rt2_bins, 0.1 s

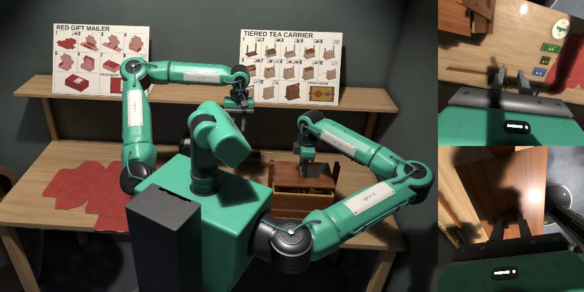R 533 -119 1029, 1 1 -100, -89 -46 -1, 30. L 516 153 1135, -1 0 -100, -50 86 0, 30. Base. Camera -591 -434 1868, 72 43 -55, 52 -85 1

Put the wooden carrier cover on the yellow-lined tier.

0 126 127 122 128 128 128 210 128 128 128 128 128 128 186 128 128 128
